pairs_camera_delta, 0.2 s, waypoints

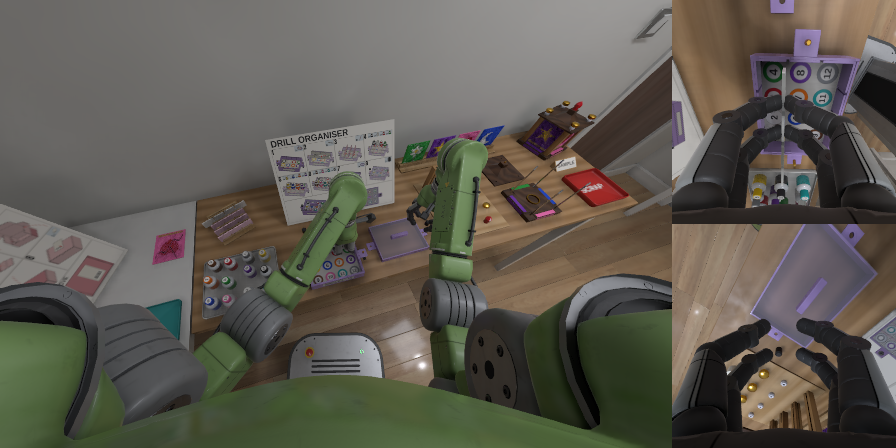R 270 -8 696, 0 52 85, -80 -51 32, 26, tips 18 -21 146, 18 21 147, -18 21 147, -18 -21 147. L 13 65 693, -5 53 85, 26 83 -50, 0, tips 18 5 145, 18 -7 146, -18 -7 145, -18 5 145. Base. Camera 709, 0 -53 -85

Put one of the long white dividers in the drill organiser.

R: position x=-1 y=+0 z=+0 grip=+1 thumb thumb_x=+0 thumb_y=+0 thumb_z=+1 index index_x=+0 index_y=+1 index_z=+0 middle middle_x=+0 middle_y=+1 middle_z=+0 ring ring_x=+0 ring_y=-1 ring_z=+0 | L: position x=+4 y=+9 z=+11 rotation rx=-0.2 ry=+0.3 rz=-0.2 thumb thumb_x=+0 thumb_y=-27 thumb_z=-17 index index_x=+0 index_y=+38 index_z=-28 middle middle_x=+0 middle_y=+38 middle_z=-27 ring ring_x=+0 ring_y=-36 ring_z=-26 | base forward=+0 left=+0 turn_left=+0.0
